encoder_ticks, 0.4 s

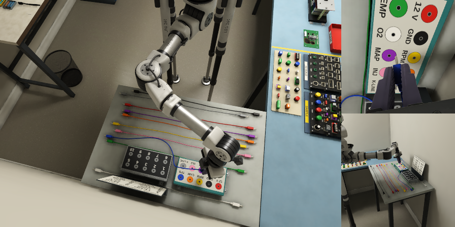R joints 34 92 -93 87 -103 91 -51, 840 47 98, 17 -21 -96, 96 26 11, 11. Torso joints 661. Base. Camera 967 -36 952, -39 -7 -92, -6 100 -5
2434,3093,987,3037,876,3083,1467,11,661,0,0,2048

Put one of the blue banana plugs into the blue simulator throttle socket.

2407,3146,857,3040,751,3113,1413,0,661,0,0,2048
